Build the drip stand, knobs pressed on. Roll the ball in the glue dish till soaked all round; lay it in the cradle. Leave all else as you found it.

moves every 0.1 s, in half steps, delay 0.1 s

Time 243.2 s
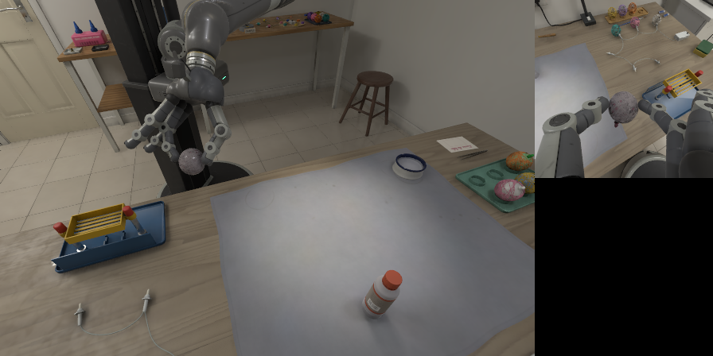C543 R452579353486571431402500520049t500462676i530619662m500535678r470619662e511520486

R409510476500504500500
R411514477
R411518477498504499500
R411524477
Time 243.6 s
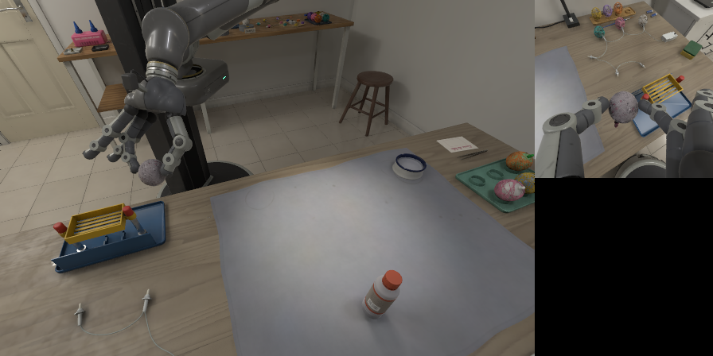C543 R431582348484571431403500522049t500462676i530619662m500535678r470619662e506515469

R412526479499504502500
R414524480
R422524481500504500500
R436520483
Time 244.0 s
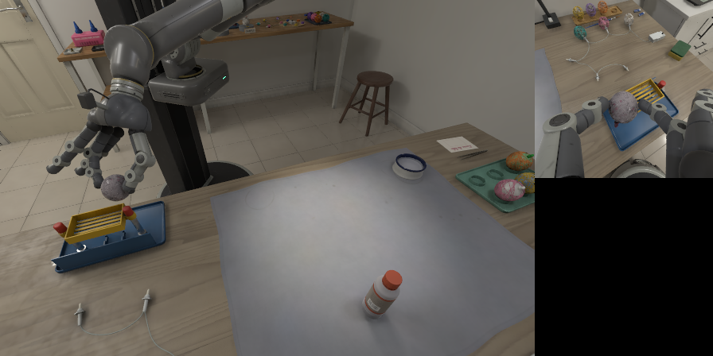C543 R413588343483571432403500525049t500462676i530619662m500535678r470619662e499514451

R451514488e478512451
R465510492e486512466
R475508494500502500500e489506477
R486504497
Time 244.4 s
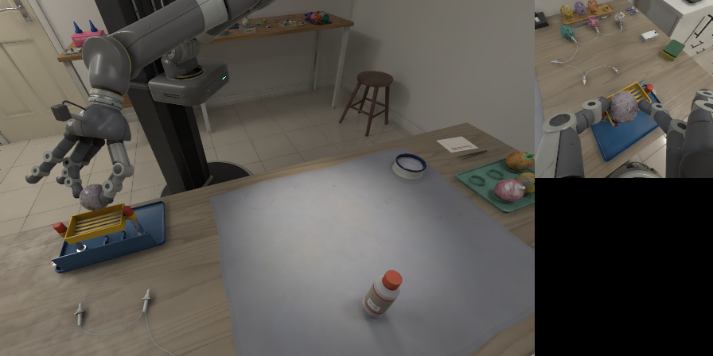C543 R404590341482571432403500526049t500462676i530619662m500535678r470619662e495516443

R496500501
hold
hold
hold
